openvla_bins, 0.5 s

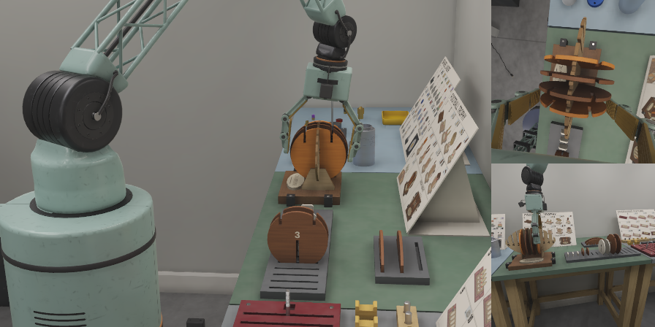R 197 -25 2078, -10 95 31, 99 13 -10, 161. Base. Camera 700, -3 -95 -29

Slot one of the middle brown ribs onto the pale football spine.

130 56 100 128 128 128 233 128 128 128
